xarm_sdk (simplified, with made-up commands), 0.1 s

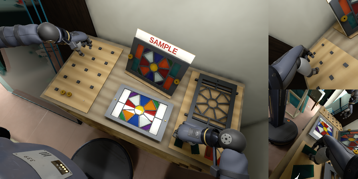R 432 -314 34, 0 0 -100, -16 99 0, 8, tips 15 31 124, 16 64 125, 6 43 71, -10 40 63, -21 39 57. L 550 304 113, 0 0 -100, -100 3 0, 25, tips 15 -19 124, 15 -75 126, 6 -43 74, -10 -40 66, -21 -39 59. Base. Camera 270 -194 708, 34 25 -91, 54 -84 -3
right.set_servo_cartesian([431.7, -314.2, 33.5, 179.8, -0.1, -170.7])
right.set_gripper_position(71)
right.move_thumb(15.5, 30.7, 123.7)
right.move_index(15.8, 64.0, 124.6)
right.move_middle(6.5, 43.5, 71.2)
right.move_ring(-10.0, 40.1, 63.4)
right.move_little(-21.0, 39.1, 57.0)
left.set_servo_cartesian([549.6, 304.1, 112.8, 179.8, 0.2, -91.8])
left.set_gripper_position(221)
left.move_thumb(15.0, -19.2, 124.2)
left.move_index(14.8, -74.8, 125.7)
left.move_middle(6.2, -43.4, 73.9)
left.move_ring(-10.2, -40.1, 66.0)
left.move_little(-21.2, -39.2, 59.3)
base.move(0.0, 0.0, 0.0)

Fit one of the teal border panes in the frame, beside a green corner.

right.set_servo_cartesian([431.8, -314.1, 34.4, 179.8, -0.1, -171.2])
right.set_gripper_position(0)
right.move_thumb(16.5, 39.7, 121.7)
right.move_index(16.8, 54.5, 122.6)
right.move_middle(6.5, 43.5, 68.2)
right.move_ring(-10.0, 40.2, 60.3)
right.move_little(-20.1, 39.1, 54.5)
left.set_servo_cartesian([549.7, 303.9, 112.9, 179.8, 0.2, -91.8])
left.move_thumb(15.1, -19.2, 124.2)
left.move_index(14.7, -74.8, 125.7)
left.move_middle(6.2, -43.5, 74.2)
left.move_ring(-10.3, -40.7, 66.4)
left.move_little(-21.6, -39.0, 59.3)
